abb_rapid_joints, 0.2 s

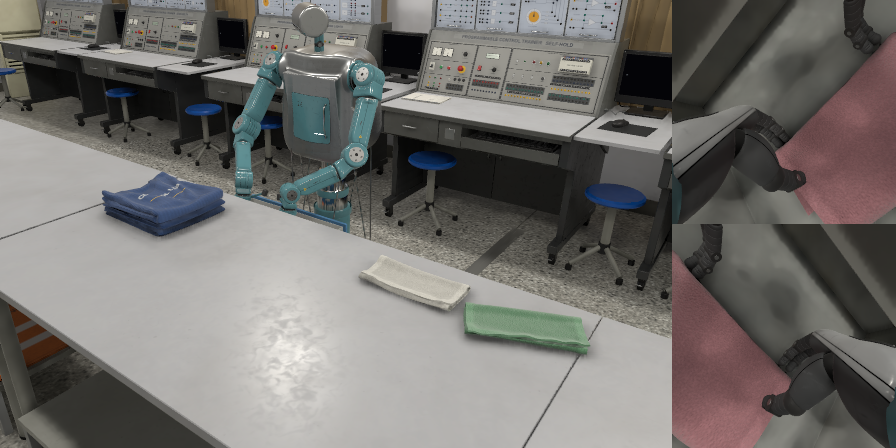R joints 47 6 -73 49 35 -56 44, 456 -67 591, -43 -5 -90, 89 10 -44, 51, tips 15 14 124, 21 80 125, 4 80 125. L joints 34 12 -46 60 21 -63 30, 451 140 592, -44 3 -90, -90 6 44, 50, tips 15 -14 124, 21 -79 125, 4 -79 125. Torso joints 285. Base. Camera 1869 1504 1598, -71 -56 -42, -62 78 0
T_ROB_R: MoveAbsJ [46.9,5.9,-73.1,48.9,35.0,-56.0,44.0], vmax, fine, tool0;
T_ROB_R: g_MoveTo 51.1;
T_ROB_R: Set_thumb [15.2,13.7,124.3];
T_ROB_R: Set_index [21.3,79.8,125.1];
T_ROB_R: Set_middle [4.1,79.8,125.1];
T_ROB_L: MoveAbsJ [33.6,11.6,-45.8,59.8,21.3,-62.9,30.2], vmax, fine, tool0;
T_ROB_L: g_MoveTo 50.5;
T_ROB_L: Set_thumb [15.4,-14.0,124.3];
T_ROB_L: Set_index [21.2,-79.4,125.4];
T_ROB_L: Set_middle [4.4,-79.5,125.0];
Set_torso [284.6];
Set_base [0.0,0.0,0.0];

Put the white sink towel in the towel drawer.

T_ROB_R: MoveAbsJ [47.3,5.6,-72.9,48.2,35.4,-56.0,43.5], vmax, fine, tool0;
T_ROB_R: g_MoveTo 50.8;
T_ROB_R: Set_thumb [15.3,14.1,123.9];
T_ROB_R: Set_index [21.4,79.7,125.1];
T_ROB_R: Set_middle [4.1,79.9,125.0];
T_ROB_L: MoveAbsJ [34.3,11.2,-45.6,59.0,21.5,-62.9,29.9], vmax, fine, tool0;
T_ROB_L: g_MoveTo 50.1;
T_ROB_L: Set_thumb [15.4,-13.8,124.5];
T_ROB_L: Set_index [21.3,-79.6,125.5];
T_ROB_L: Set_middle [4.4,-79.4,125.1];
Set_base [0.0,0.1,0.0];
